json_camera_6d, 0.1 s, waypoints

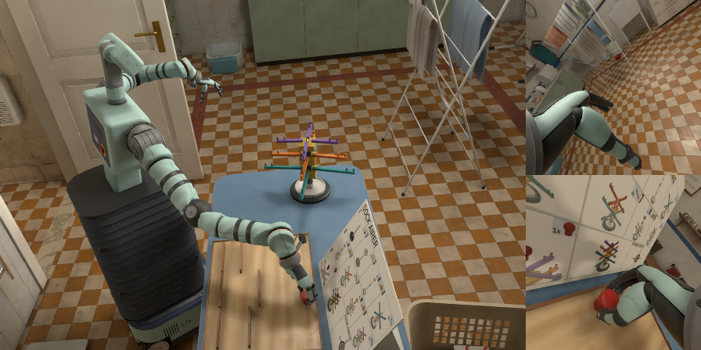R 130 362 1501, 10 79 61, 52 48 -70, 29, tips 13 17 104, 21 58 105, 5 59 105. L -237 -356 2304, 10 79 61, -85 39 -36, 81, tips 13 10 103, 18 -89 104, 3 -90 105. Base. Camera 1256, -10 -78 -61
{"right": {"position": [0.130, 0.362, 1.501], "rotation": [0.846, -0.390, 0.363, 0.523, 0.479, -0.705], "gripper": 0.029, "thumb": [0.013, 0.017, 0.104], "index": [0.021, 0.058, 0.105], "middle": [0.005, 0.059, 0.105]}, "left": {"position": [-0.237, -0.356, 2.304], "rotation": [0.522, 0.481, -0.705, -0.847, 0.390, -0.361], "gripper": 0.081, "thumb": [0.013, 0.010, 0.103], "index": [0.018, -0.089, 0.104], "middle": [0.003, -0.090, 0.105]}, "base": [0.000, 0.000, 0.000]}

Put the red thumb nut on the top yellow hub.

{"right": {"position": [0.128, 0.351, 1.492], "rotation": [0.846, -0.390, 0.363, 0.523, 0.479, -0.704], "gripper": 0.015, "thumb": [0.013, 0.031, 0.101], "index": [0.019, 0.050, 0.103], "middle": [0.005, 0.051, 0.103]}, "left": {"position": [-0.237, -0.357, 2.304], "rotation": [0.521, 0.479, -0.706, -0.847, 0.390, -0.361], "gripper": 0.081, "thumb": [0.013, 0.010, 0.103], "index": [0.018, -0.089, 0.104], "middle": [0.003, -0.090, 0.105]}, "base": [0.000, 0.000, 0.001]}
